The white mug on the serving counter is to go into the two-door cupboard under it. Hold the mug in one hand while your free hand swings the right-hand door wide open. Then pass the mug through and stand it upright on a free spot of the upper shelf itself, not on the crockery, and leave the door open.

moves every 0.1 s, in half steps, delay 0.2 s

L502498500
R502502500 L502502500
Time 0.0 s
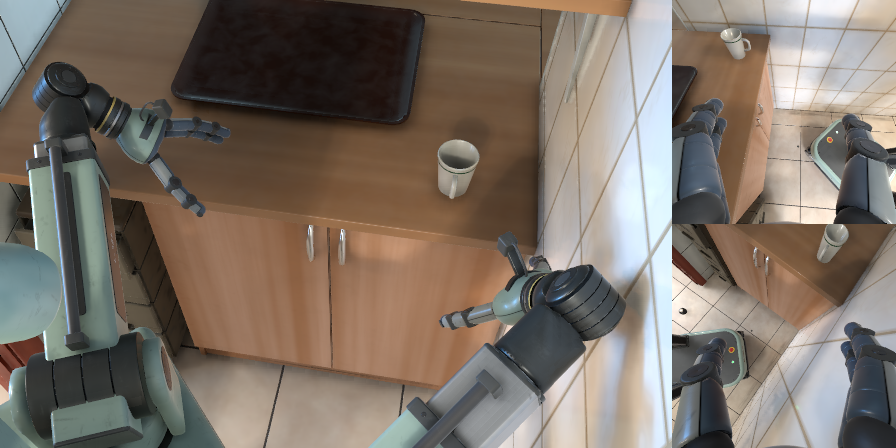C553 R547708377485583553588487546126t500425646i512574647m488574647e539666329 L443714438578562492486504401126t500575645i512426647m488426647e401681420

R502514500e500514500 L500514500e500516500
R502530500e500530500 L500530498e500532500
R500548498e500548500 L500546498e500548498
R500556498e498556498 L502556500e500556498
R500560498e500560500 L502560500e500560500
R502550500e500552500 L502550500e500552500
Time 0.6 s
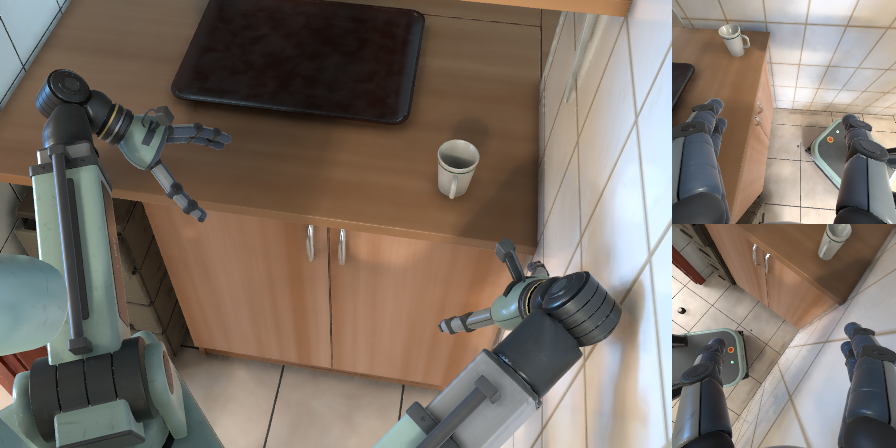C553 R547714377485583553588487546126t500425646i512574647m488574647e539673329 L443719438578562491486503401126t500575645i512426647m488426647e401688420

R502550500e500550500 L500548500e500550500
R502552500e500554500 L500550500e500552500
R500558500e500558500 L500558500e500558500
R500550500e500552500 L502552500e500552500
R500548500e500548500 L502548498e502550498
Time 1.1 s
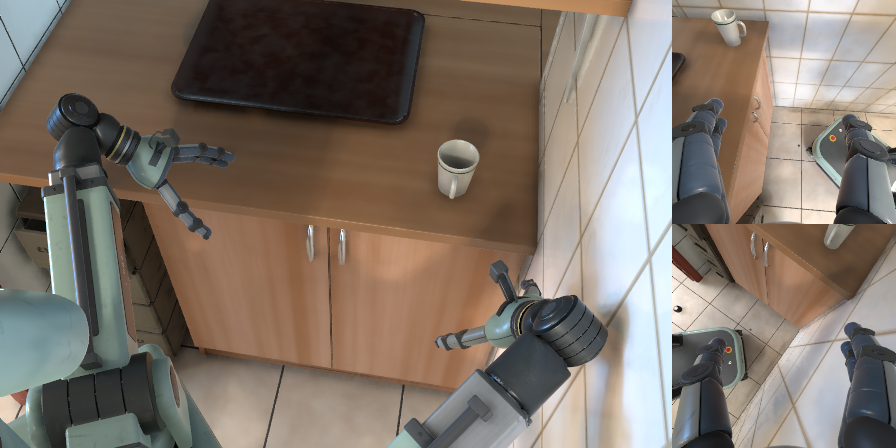C553 R547726377485583553588487546126t500425646i512574647m488574647e539684329 L443731438578562491486503401126t500575645i512426647m488426647e401699420

R500544500e500546500 L502544498e500546500
R502542498e500544500 L500540498e500542500
R502536498e500538500 L500534500e500538500
R502524498e502528500 L500524500e500528502
hold
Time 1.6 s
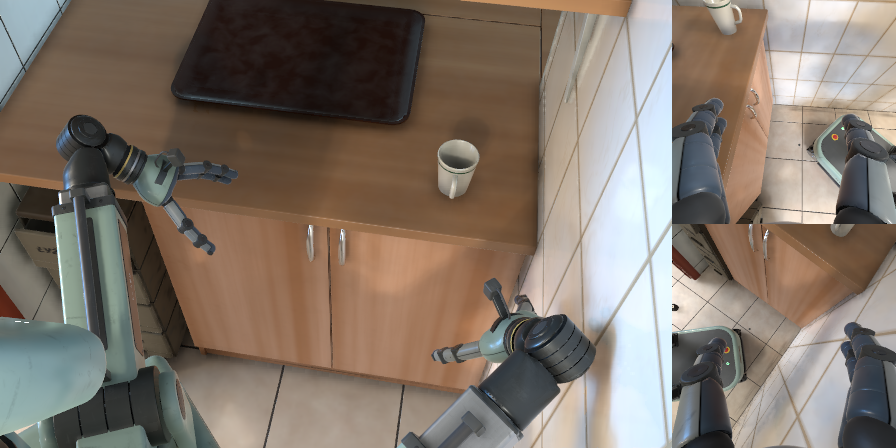C553 R547736377485583553588487546126t500425646i512574647m488574647e539694329 L443741438578562491486503401126t500575645i512426647m488426647e401709419

hold
R500500500
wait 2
R500502502t500501500i500499500m500499500 L504498500t500499500i500501500m500501500
R492512512502502502500t500512500i500488500m500488500 L520496508500496502500t500488500i500512500m500512500
R482524528504506506500 L542496516500492502500i500512500m500512500
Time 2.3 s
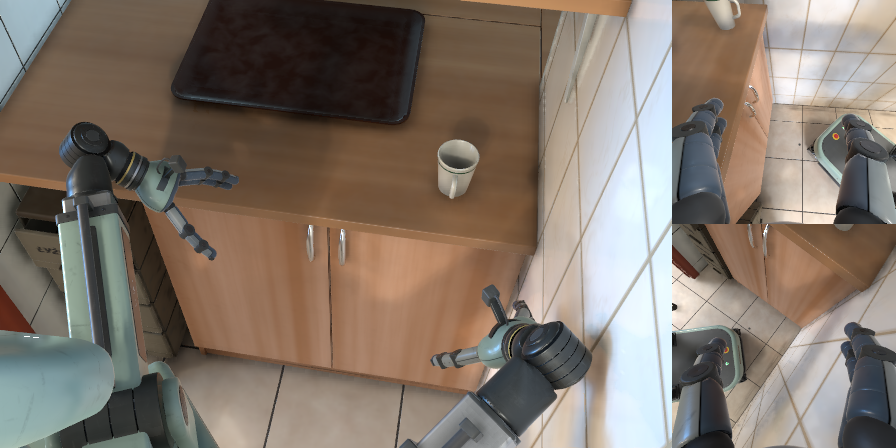C553 R547738377485583553588487546126t500425646i512574647m488574647e539696329 L443744438578562491486503401126t500575645i512426647m488426647e401711420

R466542546506510510500t500510499i500490499m500490499 L570494529498488502500t500490500i500510500m500510500
R455556562508514512500t500507499i500490499m500490499 L592492539498484502500t500494501i500504501m500504501
R445566572510518514500t500506500i500489500m500489500 L610490545498480504500t500501500i500502500m500502500
R439572580510520516500t500506500i500488500m500488500 L620490547498478504500t500501499
R437574581510520516500t500506500i500488500m500488500 L626490545498474504500t500500499i500499499m500499499
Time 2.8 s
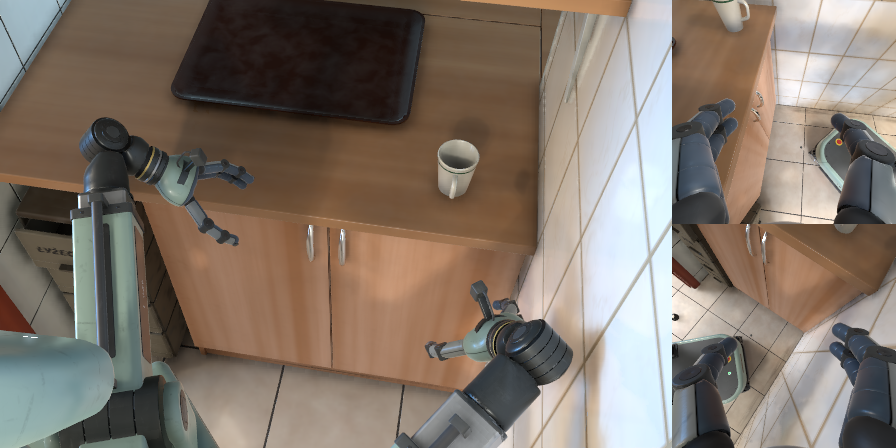C553 R541745385483581557591490540099t500440645i512557646m488557646e533705334 L455743443577564496493502400105t500561646i512439647m488439647e413709422

R435574583512520514500t500507500i500488500m500488500 L628490543498472504500t500486502i500510501m500510501
R435574583512520512500t500508500i500488500m500488500 L630490537498468502500t500499500i500500499m500500499
R435576581514520510500t500509500i500490500m500490500 L632492531498464502500
R435576581514520508500t500509500i500495500m500495500 L632492523500460502500i500495499m500495499
R435576581514520506500t500509500i500497500m500497500 L632494517500458502500
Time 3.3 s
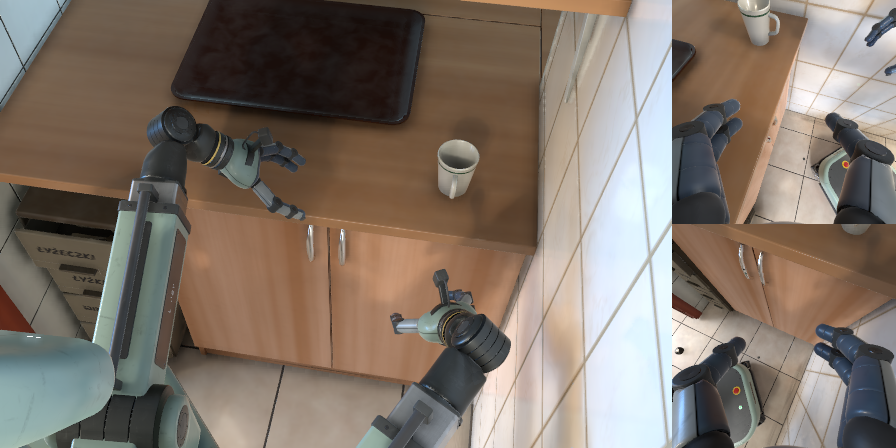C553 R528761403484574565596498526071t500450646i512539647m488539647e521720344 L481741453574566509512500401097t500557647i512443647m488443647e435707423

R435574583514520504500t500509500i500498500m500498500 L628494511500458502500i500499500m500499500
R435574583516520502500t500503500i500496500m500496500 L622496509500460502500
R435576583516520502500t500513498i500488498m500488498 L616496509500462502500
R435576583516520502500t500505499i500497499m500497499 L612494511500462502500
R433576583514520500500t500501500i500503500m500503500 L610494513500464502500
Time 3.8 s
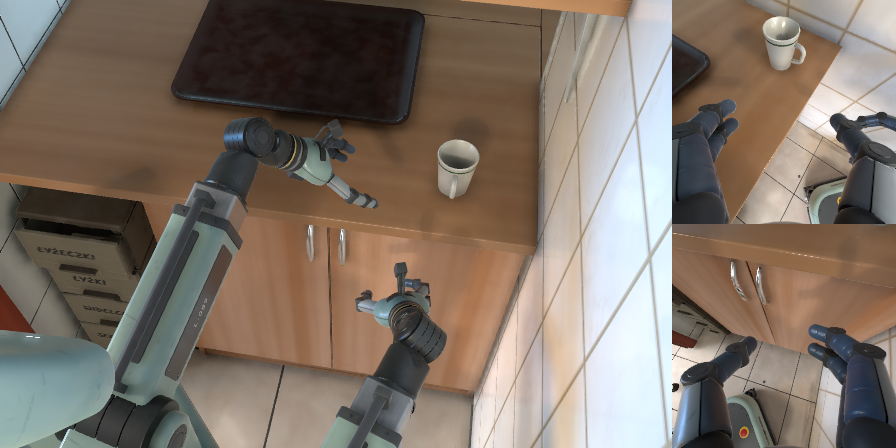C553 R514777421491567574599500512054t500462646i512533647m488533647e507736354 L507741457567568529540500409104t500561646i512440646m488440646e459706417

R435574583514520500500t500497501 L610494517500464502500
R439568578514518500500i500504501m500504501 L606496517500466502500
R447558568512516500500 L598496517500468502500
R458544552510512500500 L580496515500474502500
R470532536506508500500 L558498510498482502500
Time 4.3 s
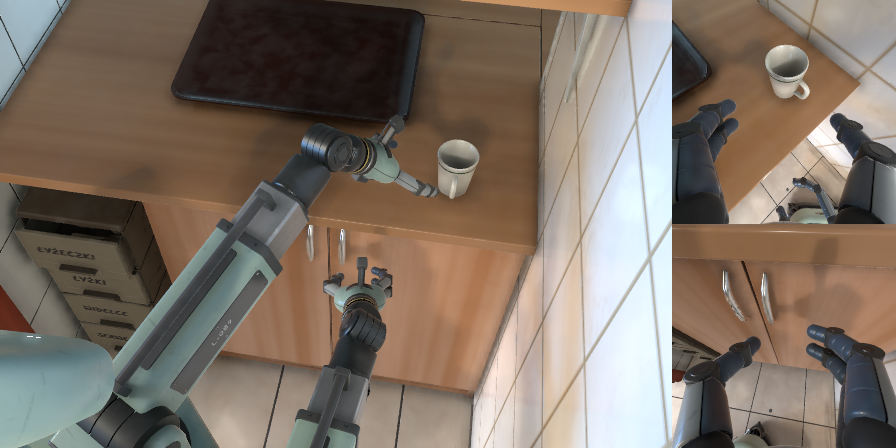C553 R501793438502559581600500498051t500465645i512534646m488534646e493752366 L530740461556570545563500422104t500561646i512440646m488440646e483704415

R484518520 L534498506
R492508508502502500500 L516498502500496500500
hold
R500498500
hold
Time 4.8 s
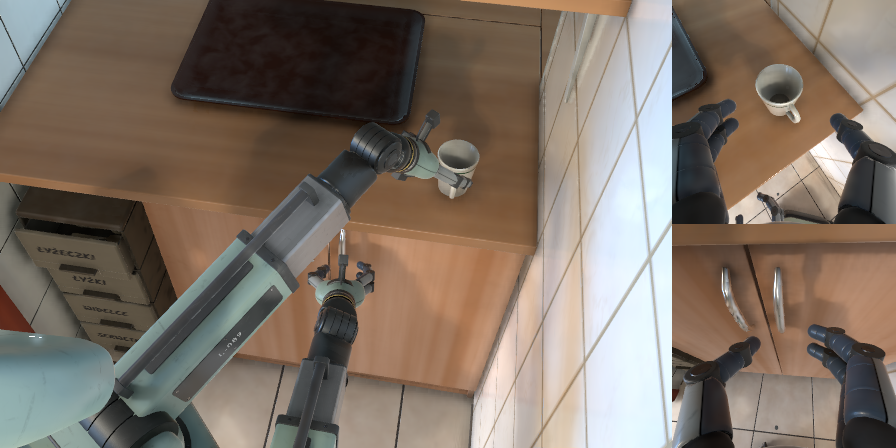C553 R496798444506556583600500493052t500465646i512534647m488534647e488757370 L539740463550571550570500429104t500561646i512440646m488440646e492703415

hold
hold
hold
R502496498
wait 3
Rt500505500i500495500m500495500 L506508510
R500500502 L514520522
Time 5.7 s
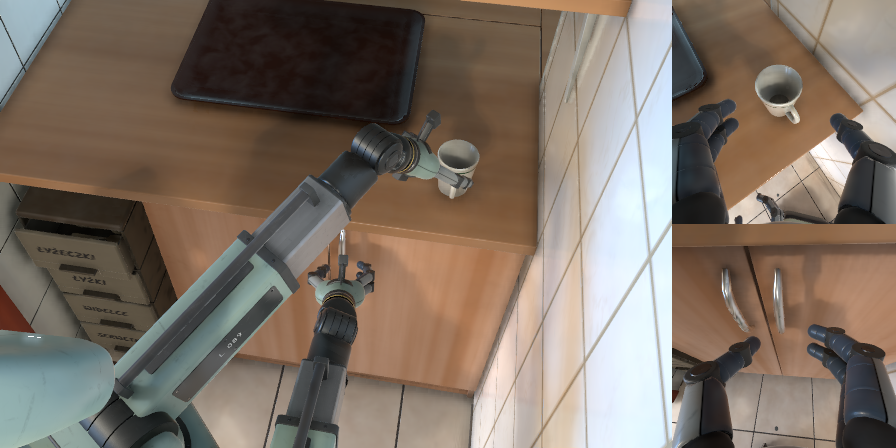C553 R496798444506556583600500493052t500465646i512534647m488534647e488757370 L539740463550571550570500429104t500561646i512440646m488440646e492703415

R500504514t500505500i500495500m500495500 L522534534
R500512528t500501500i500499500m500499500 L526542540
R500518542t500507499i500495499m500495499 L530546540
R500524550t500505500i500495500m500495500 L530546536t500494500i500506500m500506500
R502526550t500505500i500495500m500495500 L532544532
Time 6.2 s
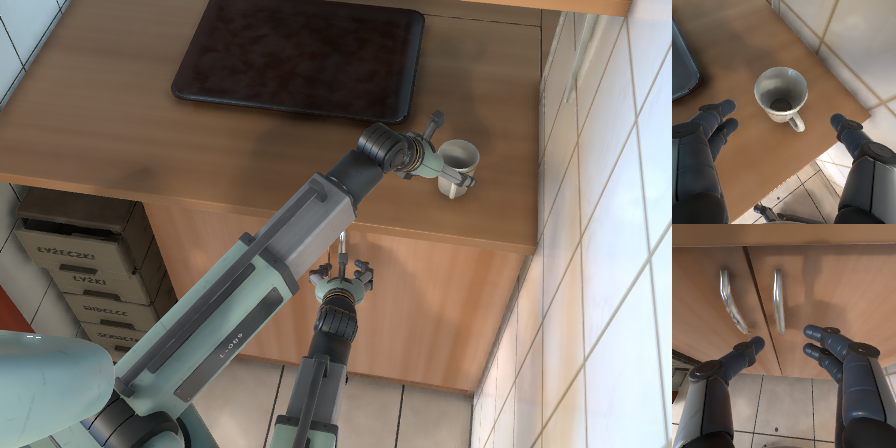C553 R496799447506556583600500493042t500470646i512529647m488529647e488759374 L543746469550571550570500429104t500561646i512440646m488440646e496708422

R502526546t500502500i500498500m500498500 L532542530
R502524538t500511497i500492498m500492498 L528536526
R502518530t500504499i500497499m500497499 L522528520t500497501i500505501m500505501
R502510518t500498501i500500501m500500501 L512516510t500499500i500501500m500501500
L506506504t500495500i500505500m500505500
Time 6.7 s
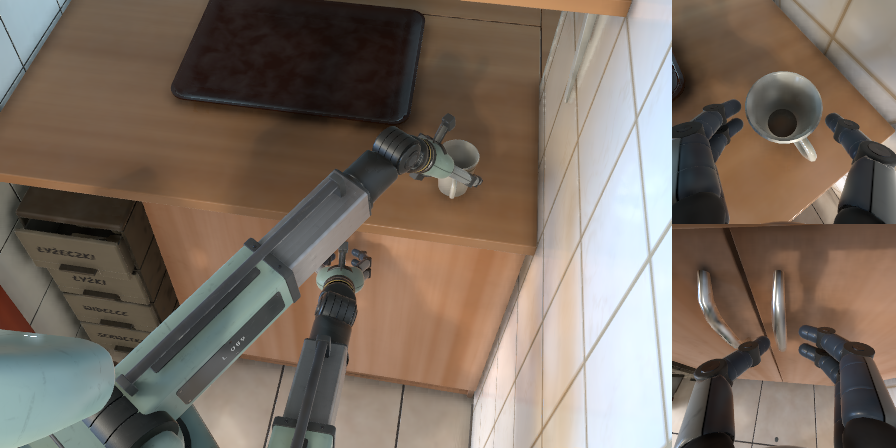C553 R496805457506556583600500493024t500480644i512521646m488521646e489764383 L549755476550571550570500429093t500556646i512446646m488446646e502715428

Ri500502501m500502501 L502500500t500501500i500498500m500498500
Rt500505500i500495500m500495500 Lt500497500i500505500m500505500
Rt500505500 Lt500497500i500505500m500505500
Rt500505500i500495500m500495500 Li500505500m500505500
Rt500505500i500495500m500495500 Lt500497500i500505500m500505500
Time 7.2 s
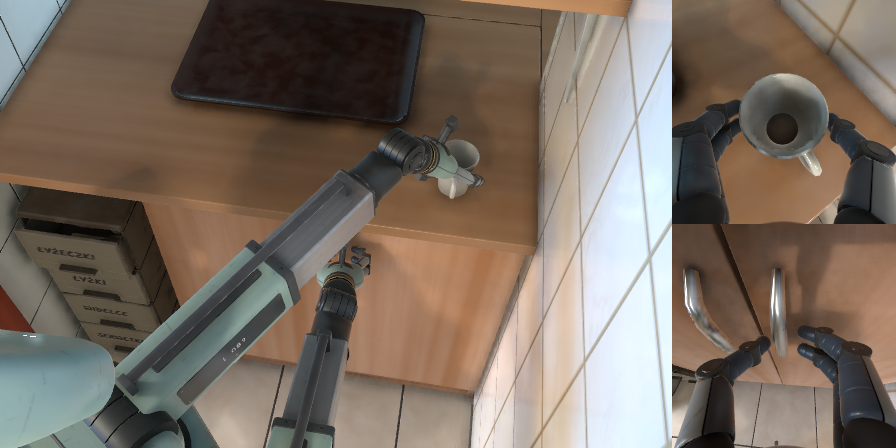C553 R496806458506556583600500493025t500479646i512521647m488521647e489764384 L550757477550571550570500429086t500553646i512450647m488450647e502716428

Rt500505500i500495500m500495500 Lt500497500i500505500m500505500
Rt500500499i500495500m500495500 Li500505500m500505500
Rt500499500i500495500m500495500 Lt500497500i500505500m500505500
Ri500495500m500495500 Lt500497500i500505500m500505500
Ri500495500m500495500 Lt500496500i500505500m500505500
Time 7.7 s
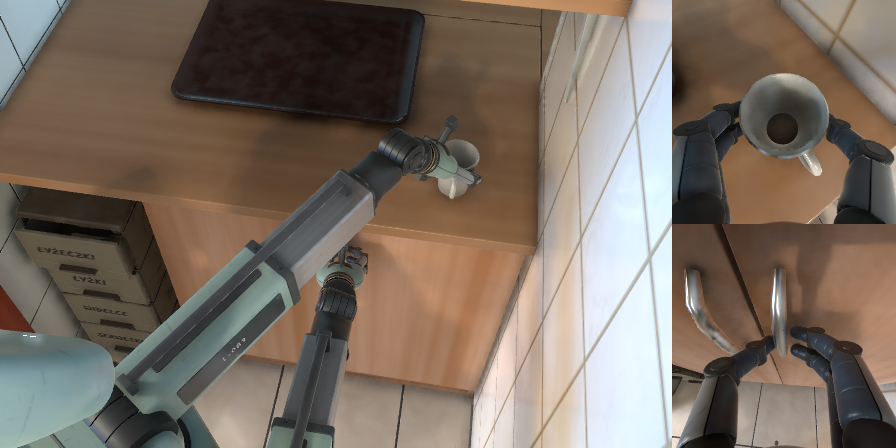C553 R496806458506556583600500493014t500482646i512513647m488513647e489764384 L550757477550571550570500429074t500548646i512457647m488457647e502716428

Ri500494500m500494500 Lt500496500i500501500m500501500
Ri500494500m500499500 Lt500496500i500499500m500499500
Rt500509497i500495498m500494497 Lt500496500
Rt500517493i500491495m500488494 Lt500496500
Rt500523489i500487492m500483491 Li500503500m500503500
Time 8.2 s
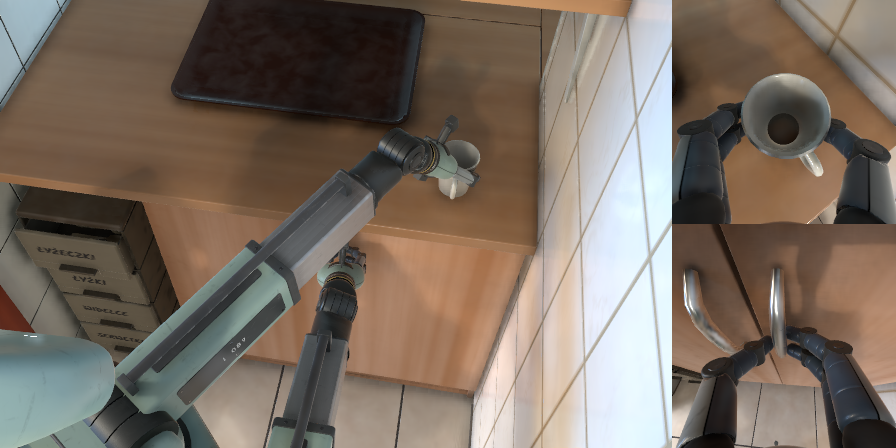C553 R497806458506556583600500493010t500481646i512506647m488510648e489764384 L550757477550571550570500429066t500543646i512460647m488460647e502716428

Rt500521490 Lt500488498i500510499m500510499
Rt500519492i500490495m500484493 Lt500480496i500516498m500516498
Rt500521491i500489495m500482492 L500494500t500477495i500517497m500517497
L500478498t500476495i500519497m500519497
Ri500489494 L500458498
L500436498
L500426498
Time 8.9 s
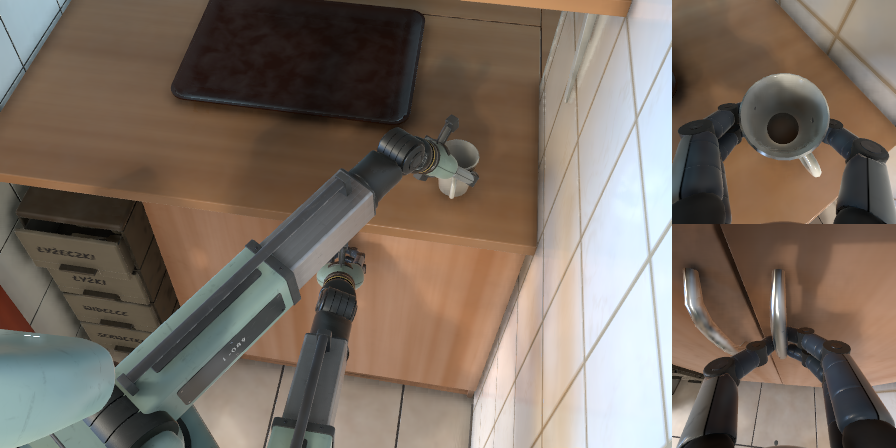C553 R496806459506556583600500493005t500484645i512504645m488509646e489764384 L550756477550571550570500429061t500539645i512462647m488461647e502714428

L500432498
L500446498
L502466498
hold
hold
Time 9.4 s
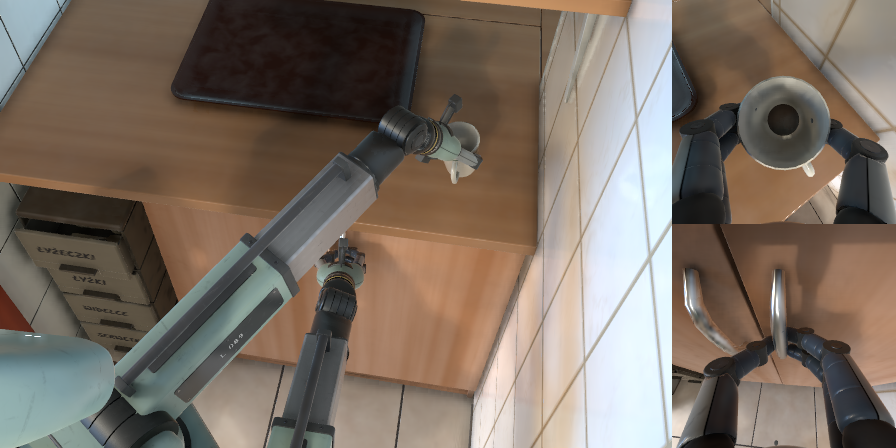C553 R496806459506556583600500493005t500484645i512504645m488509646e489764384 L550743477550571550570500429059t500539645i512463647m488462647e503704429

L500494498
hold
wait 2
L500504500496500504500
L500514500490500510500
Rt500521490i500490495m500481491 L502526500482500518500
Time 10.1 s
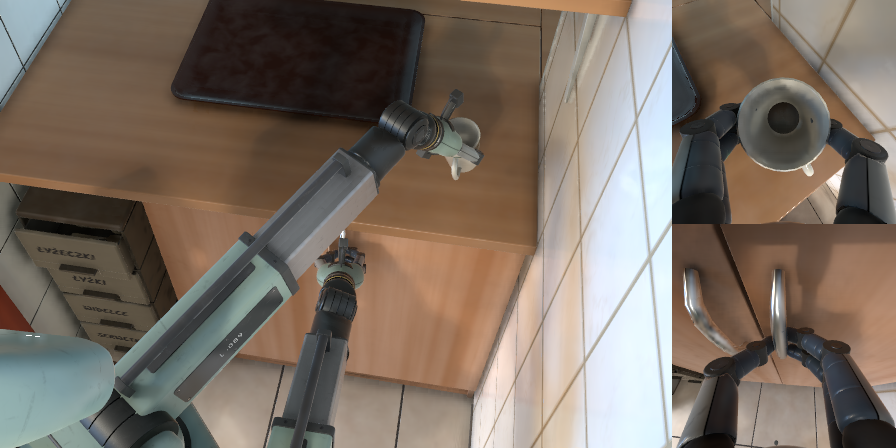C553 R496806459506556583600500493005t500484645i512504645m488509646e489764384 L550742477550571550570500429059t500539645i512463647m488462647e503703429

L502534500478500524500
L504538500474500528500
L504540500474500528500
L502538500478500524500
L502536500484500518500
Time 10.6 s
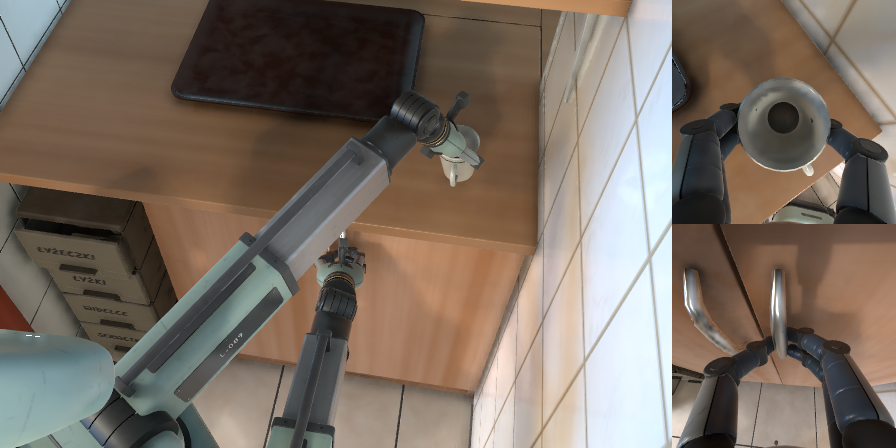C553 R496806459506556583600500493005t500484645i512504645m488509646e489764384 L550749477539584539570500429059t500539645i512463647m488462647e511703437

L500530500490500512500
L502524498
L500516498
L500512498t500483497i500513498m500514498
L500506498t500494499i500505499m500505499
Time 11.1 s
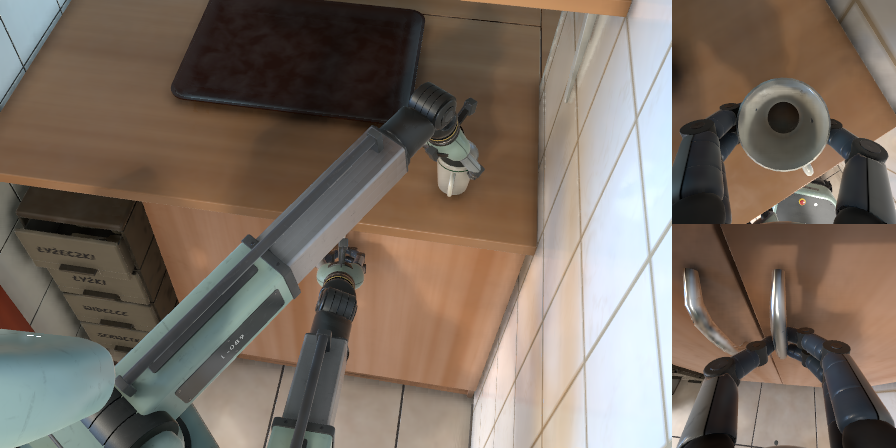C553 R496806459506556583600500493005t500484645i512504645m488509646e489764384 L550757477530591530570501429059t500539645i512463647m488462647e515706441

Lt500501500i500499500m500499500
Lt500503500i500497500m500497500
Lt500505500i500495500m500495500
Lt500514500i500485500m500485500
Lt500512500i500487500m500488500
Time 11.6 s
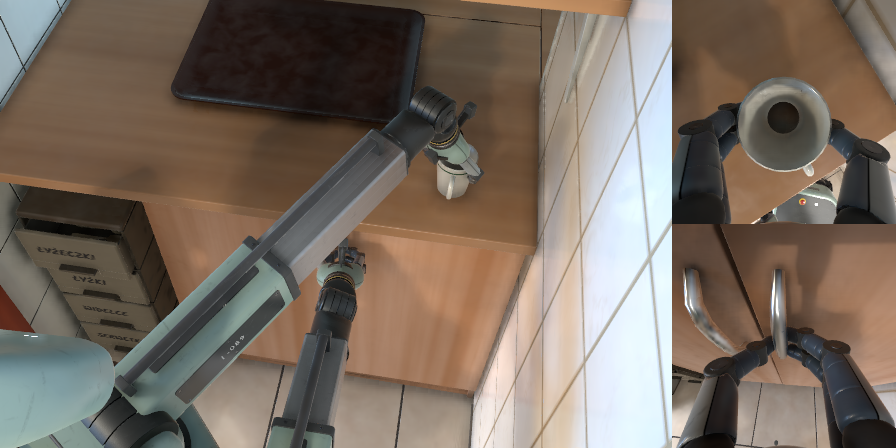C553 R496806459506556583600500493005t500484645i512504645m488509646e489764384 L550758477530591530570501429066t500542645i512460647m488459647e515706441

Lt500507500i500492500m500493500
Ri500491496
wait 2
L500498498506500494500
L498498496512500488500
L496496494518500480500
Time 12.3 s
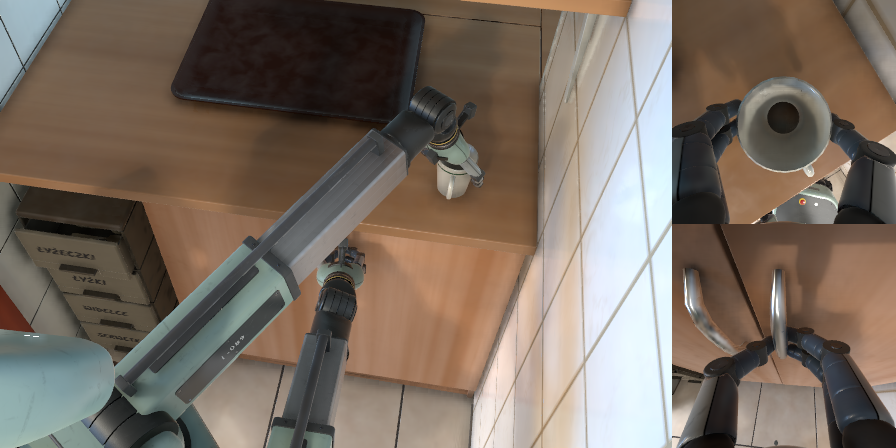C553 R496806459506556583600500493005t500484645i512504646m488509646e489764384 L550758477530590531570501429088t500553646i512448647m488448647e515707440

L496496492524500474500
L496494492526500472500
L496496492526500472500
L496494494522500478500
L496496496516500484500
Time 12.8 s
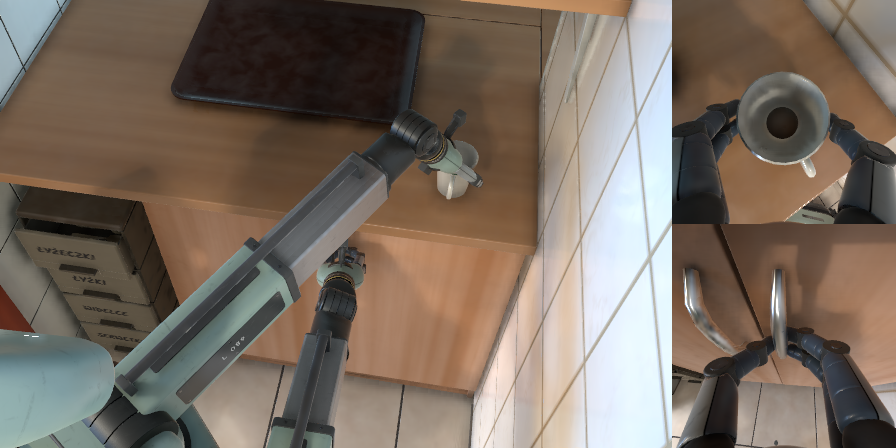C553 R496806459506556583600500493005t500484645i512504646m488509646e489764384 L550757476545578544570500429088t500553646i512448647m488448647e506713431

L498498498510500490500
L500498498
hold
Rm500480490
hold
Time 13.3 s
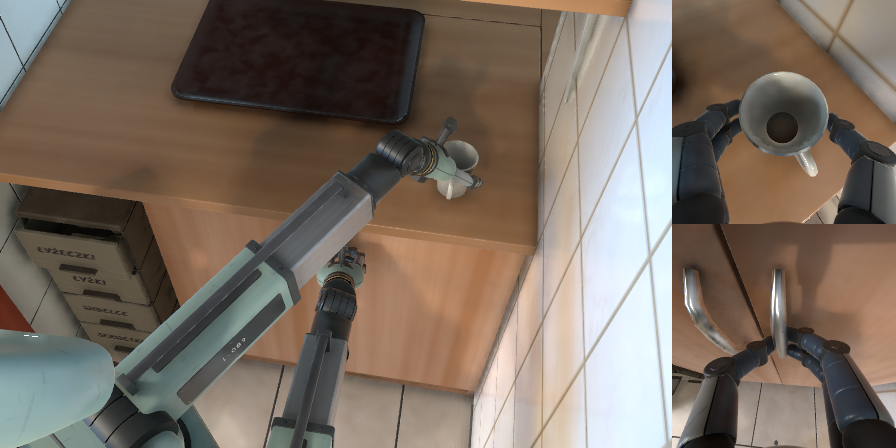C553 R496806459506556583600500493005t500484645i512504646m488509646e489764384 L549757476550571550570500429088t500553646i512448647m488448647e502716427

hold
Lt500494500i500504500m500505500
hold
Li500504500m500505500
Li500504500m500505500
Li500504500m500505500
Lt500504500i500504500m500505500
Li500504500m500505500
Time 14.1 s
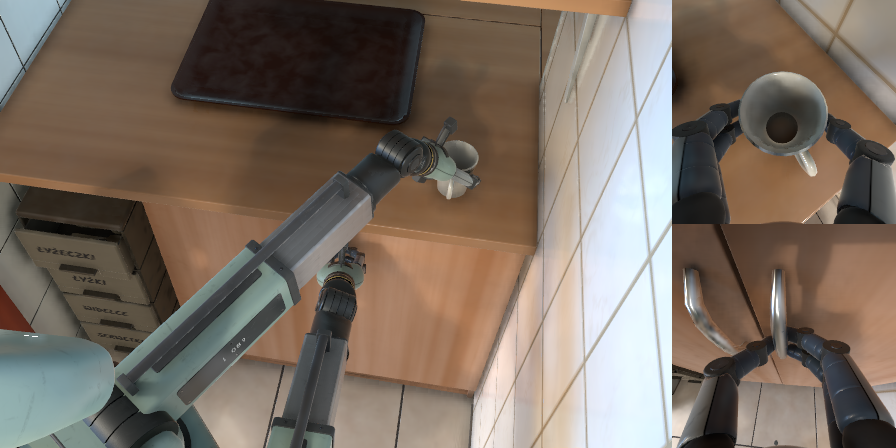C553 R496806459506556583600500493005t500484645i512504646m488509646e489764384 L549757476550571550570500429076t500547646i512453647m488455647e502716427

Lt500503500i500505500m500505500
Li500505500m500505500
Li500505500m500505500
Lt500495500i500501500m500502500
Ri500492496 Lt500487499i500506499m500506499
Lt500480498i500512498m500512498
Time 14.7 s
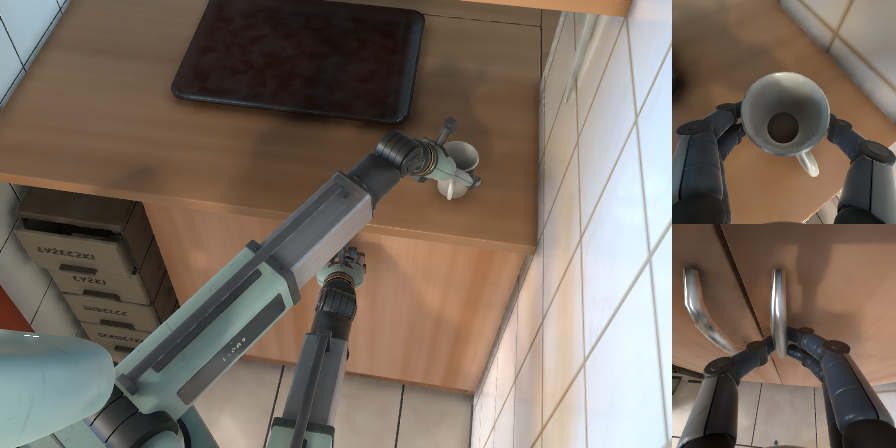C553 R496806459506556583600500493005t500484645i512504646m488509646e489764384 L549757476550571550570500429073t500551646i512460647m488462647e502716427

Lt500478497i500515497m500515497
Li500514498m500514498
Lt500477496i500519497m500520497
Lt500477496
hold
L500486498m500519496
L500468498
L502446500
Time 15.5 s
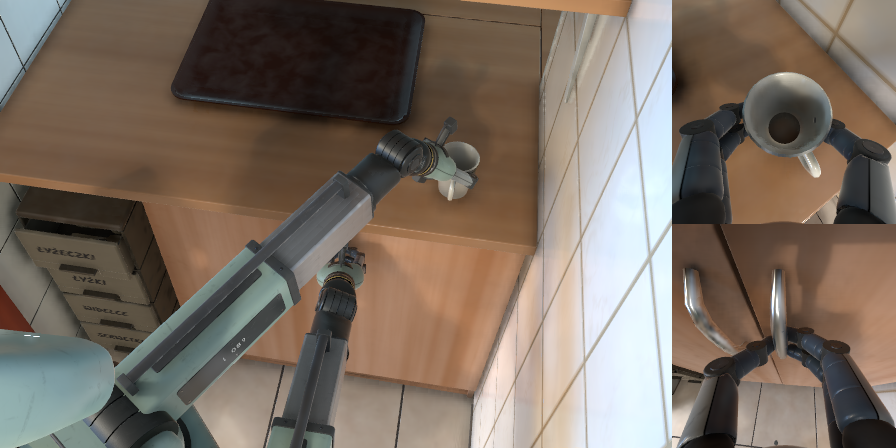C553 R496806459506556583600500493005t500484645i512504646m488509646e489764384 L549757476550571550570500429061t500542645i512463646m488465647e502716427

L502430500
L500428498
L500438498
L500456498
hold
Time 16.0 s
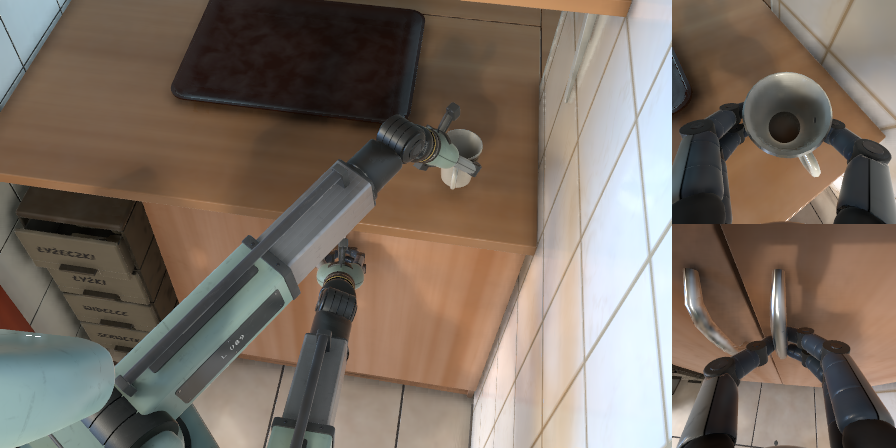C553 R496806459506556583600500493005t500484645i512504646m488509646e489764384 L549746476550571550570500429061t500542645i512463646m488465647e502706428

L500488498
hold
hold
hold
R500498484500496500500 L488496496500502500500
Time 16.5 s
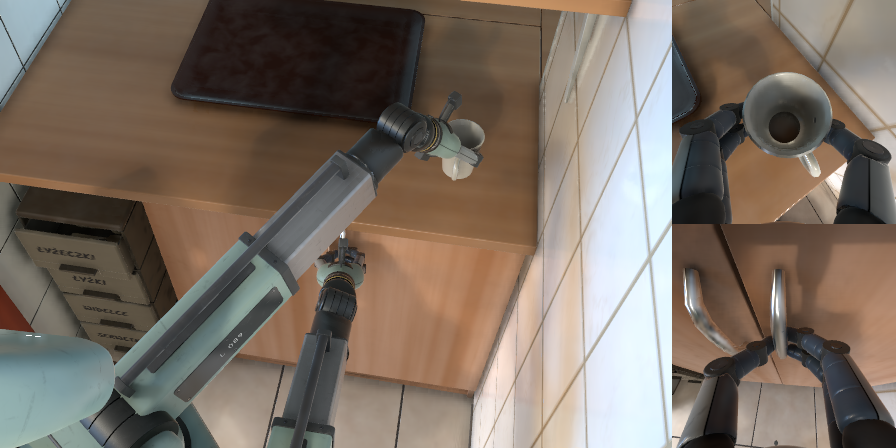C553 R496806459506556583600500493005t500484645i512504646m488509646e489764384 L549742476550571550570500429061t500542645i512463646m488465647e502704428

R500498470500490500500i500493497m500479490 L476496492500506500500
R500498456500486500500 L462496488500510500500
R500498448500484500500 L456496486500512500500
R502498442500482500500 L462496488500512500500
R505498438500480500500 L470496490
R507498432502478502500 L482498494
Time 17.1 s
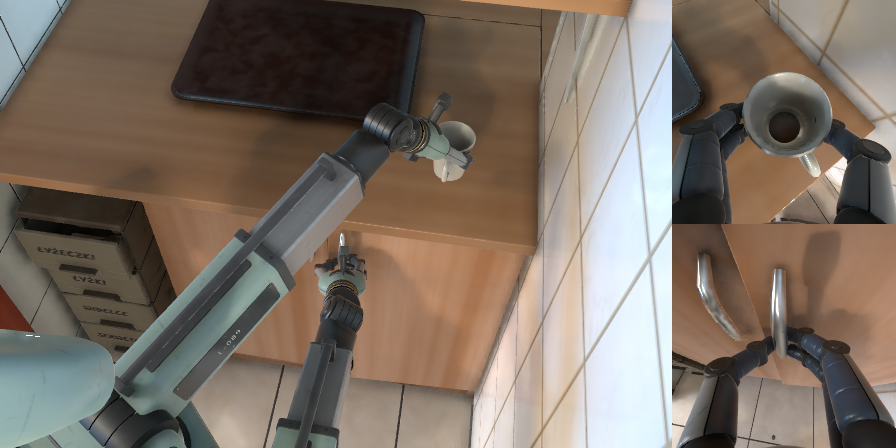C553 R496806452500556583600500501005t500484645i512504646m488509646e492764377 L543742474553571547566500425061t500542645i512463646m488465647e494704427

R509498426500476502500 L492498496500502500500
R515498414500472500500
R519498402500468500500
R525498394502468500500
R531498390502468502500
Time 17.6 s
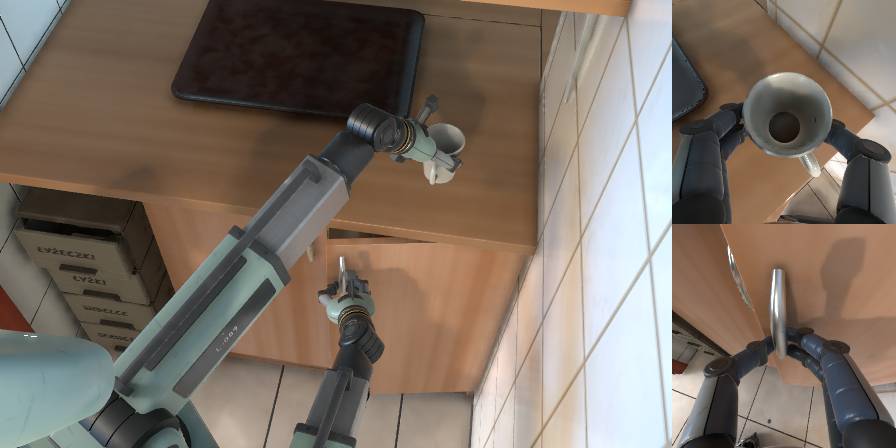C553 R497806437485556581598500518005t500484645i512504646m488509646e500763363 L540742473554571545564500423061t500542645i512463646m488465647e492704427

R537498390500468502500
R541498392500470500500
R547498394500472500500
R551498396500474500500t500516493i500495498m500484493
R555498402500478502500t500505498i500498499m500494498
